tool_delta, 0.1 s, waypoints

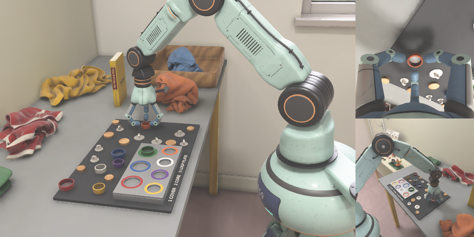R -133 608 1218, -1 100 0, 0 0 -100, 42, tips 0 -29 132, 25 15 132, -25 14 132. Base. Camera 633, -1 44 90, 100 3 0

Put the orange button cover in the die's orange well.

R500500506500501500501t500501501i500500500m500500500 B501499500
